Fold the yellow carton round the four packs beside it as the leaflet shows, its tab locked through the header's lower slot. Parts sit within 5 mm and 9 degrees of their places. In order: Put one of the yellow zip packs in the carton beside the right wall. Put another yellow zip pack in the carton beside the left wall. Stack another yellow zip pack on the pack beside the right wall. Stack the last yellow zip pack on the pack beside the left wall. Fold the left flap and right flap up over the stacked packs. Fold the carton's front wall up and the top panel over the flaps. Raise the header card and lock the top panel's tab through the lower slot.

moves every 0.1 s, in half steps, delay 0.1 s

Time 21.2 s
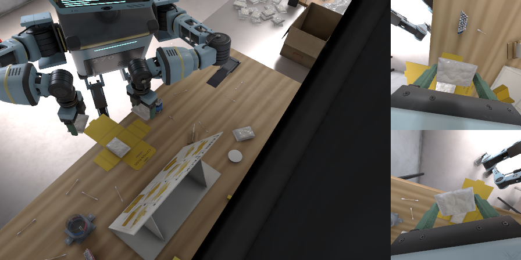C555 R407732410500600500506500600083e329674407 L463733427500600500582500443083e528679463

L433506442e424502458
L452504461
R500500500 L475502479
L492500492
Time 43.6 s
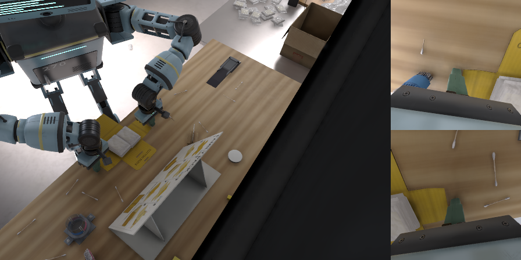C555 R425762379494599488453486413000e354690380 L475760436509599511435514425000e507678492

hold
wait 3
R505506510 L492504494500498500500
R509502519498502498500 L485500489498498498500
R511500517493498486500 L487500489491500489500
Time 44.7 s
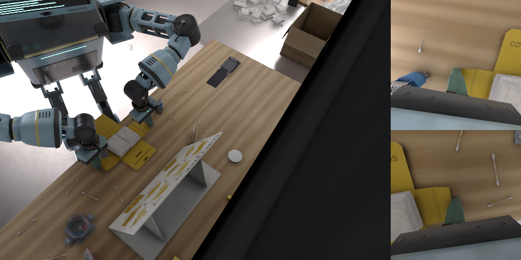C555 R426761381511597476450485415000e346688378 L474760435526596497438515423000e505675489

R502498506500526492500 L494498498494472498500
R504494508516520499500 L496494498495478516500
R506484508532508500500 L496484496488492529500
R509478513548496497500 L494476492480504543500
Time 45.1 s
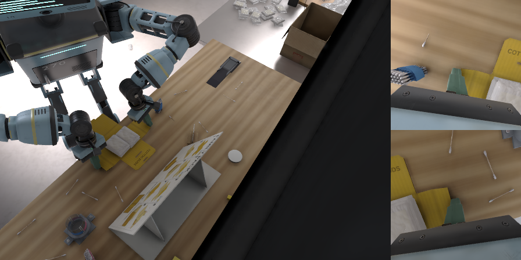C555 R426760381512597479439491422000e345689378 L473759435524597496449509415000e507676493

R511472517561490491500 L489470485473510553500e534522600
R517466521561488485500 L487464479467510554500e528524602
R521462525557490481500 L484460473463510550500e519526587
R522462529549494477500 L482462469462506538500
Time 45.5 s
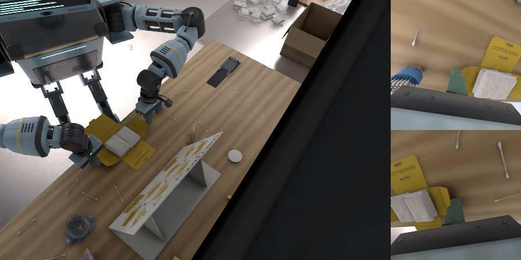C555 R429754385519596521444528422000e341695377 L471752432487596475447472420000e513681513

R520470531539498476500 L480470469462502528500
R524478535527498482500 L476478465473500520500
R528484538517500489500 L474484462483500511500
R528490538508500494500 L474490462492500506500
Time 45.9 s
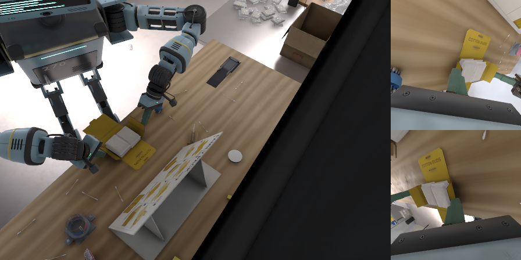C555 R434748392531584545452555431000e340701377 L466746424469583454453445431000e514685517

R526494538 L474494462
R522498531 L478496467
R518500527 L482498473
R515506523 L485506479e494492470
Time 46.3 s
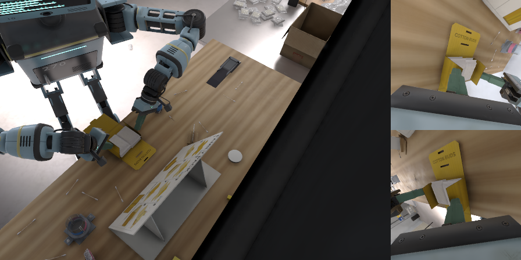C555 R439747399533582547453557433000e344701378 L461745417468582453454443432000e513685509

R515514521 L485516481e494498472
R511526515 L489524483
R508530508500500498500e502512504 L493530490502500500521
R502522504497500484500e476516497 L497520490516500503500
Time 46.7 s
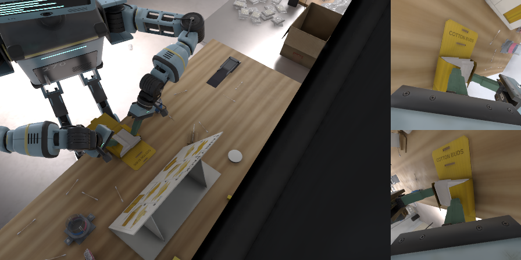C555 R442750403533582547453557433000e346704379 L458748413468582452454443432000e512685504

R498508500494498468500e448520491 L497506490530500508534
R494502498492498461500e440528493 L495504488537502510500
R496502498492498463500 L495508488541504510520
R498502500491498473500 L493508486543508510500
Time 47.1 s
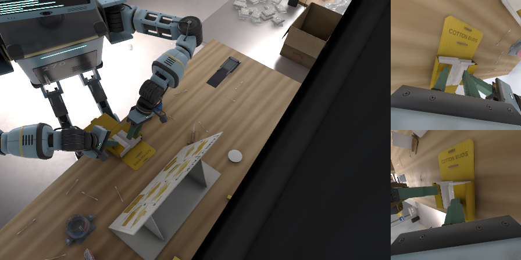C555 R442751404551574544468564430000e335709377 L457748410462588471457455422040e508684493

R498504500491498483500 L491512487546510509514
R498504500492498492500 L489512485544512507500
R498504498 L489514489544514505505
L487514489540516502500
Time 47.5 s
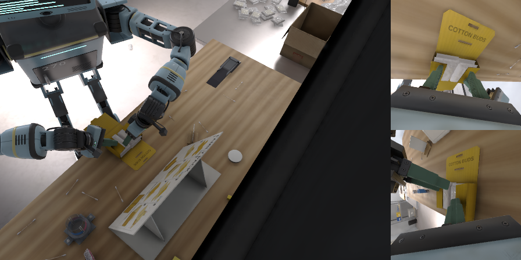C555 R442751404560570540477563426000e332710377 L456749407456590504453481414064e499686475

R498502498 L486516491534516498497
R494496500 L490514495520512497500
R486490503500500502540 L496512500508506498500
R471480516495502510540 L500510504
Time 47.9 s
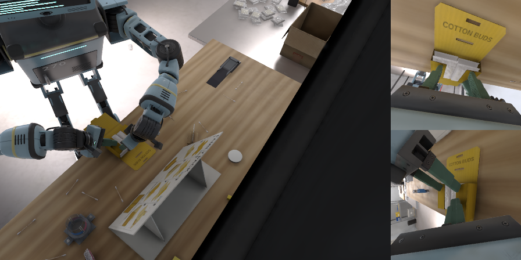C555 R441750404559570540476563426000e330709377 L454750405458587527445500417062e490688465

R454472531491504524540
R435478554486508543540
R420494574478512561528e542410496
R415514585474512567500e566418504
